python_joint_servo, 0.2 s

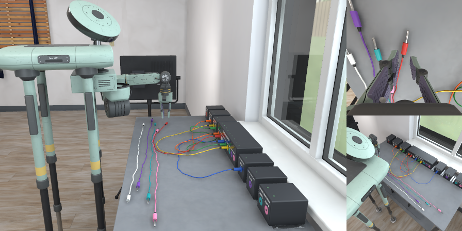R joints -102 98 82 114 -100 -94 -84, 546 308 70, 0 0 -100, 94 -33 0, 23. Torso joints 592. Base. Camera 155 -1431 597, 24 93 -29, 97 -25 0
arm.servo_j([-1.773, 1.709, 1.433, 1.986, -1.751, -1.638, -1.459])
arm.gripper.move(0.023)
torso.move(0.592)
base.move(0.000, 0.000, 0.000)

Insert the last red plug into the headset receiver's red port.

arm.servo_j([-1.775, 1.685, 1.452, 1.994, -1.723, -1.630, -1.381])
